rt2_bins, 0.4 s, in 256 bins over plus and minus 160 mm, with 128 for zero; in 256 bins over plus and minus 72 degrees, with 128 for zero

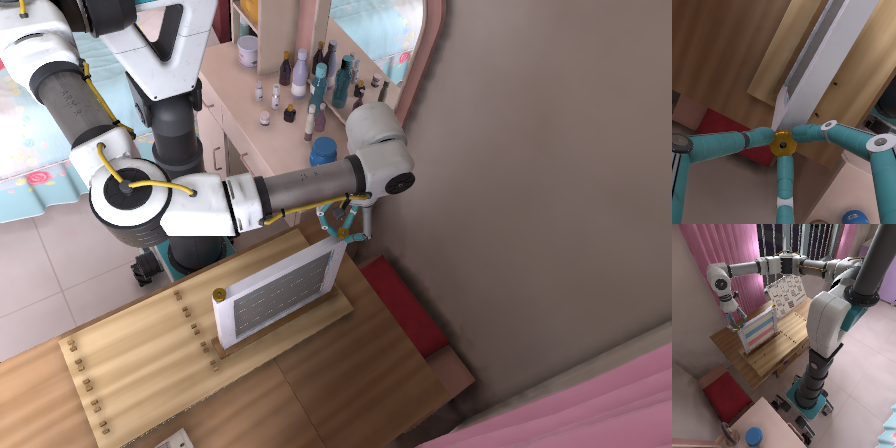R 465 167 312, 0 0 -100, -100 4 0, 18, tips 0 -16 199, 14 6 199, -12 8 199. Base. Camera 804 -235 1109, -38 41 -83, 56 82 15

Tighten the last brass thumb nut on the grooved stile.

0 128 128 128 128 128 79 250 128 128 128 127 129 128 126 126 129 128 128 128
